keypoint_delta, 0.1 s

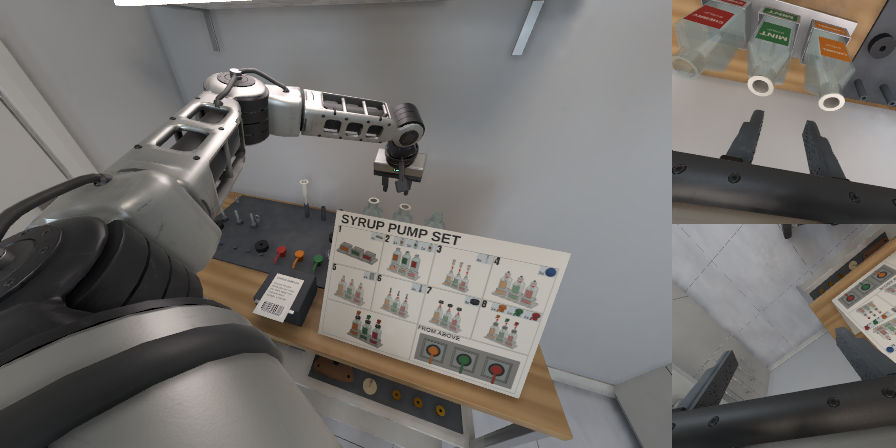R 434 116 -48, 0 100 0, -71 0 70, 110. L 163 314 532, 16 90 41, -94 0 35, 45. Base. Head 44 40. Camera 548, 0 64 77, 100 0 0

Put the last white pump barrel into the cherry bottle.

R500500500 L459501524499500500499500500 B500500500 E499500
